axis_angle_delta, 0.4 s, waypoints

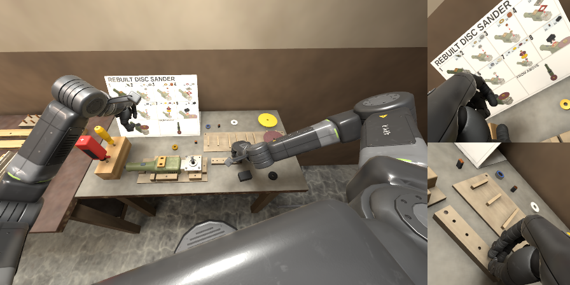R 369 -230 31, 2 0 -100, 100 -1 2, 2, tips 15 38 124, 24 54 126, 7 55 125, -10 41 64, -21 39 58. L 517 139 235, 0 0 -100, -98 18 0, 17, tips 17 -24 106, 17 -69 107, 6 -44 74, -10 -40 66, -22 -40 59. Base. Head -17 53. Camera 65 -23 641, 56 -18 -81, -30 -95 0

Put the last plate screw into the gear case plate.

right position: 0.0 0.0 2.1; rotation: 0.76 -0.62 -0.20 0.1; gripper: 0.0; thumb: 0.0 0.2 0.0; index: 0.0 -0.2 -0.1; middle: 0.0 -0.1 0.0; ring: 0.0 0.0 0.0; little: 0.0 0.0 0.0
left gripper: 1.7; thumb: 0.0 0.0 0.1; index: 0.0 0.0 0.0; middle: 0.0 0.0 0.0; ring: 0.0 0.0 0.0; little: 0.0 0.0 -0.1
base: 0.0 0.0 0.0
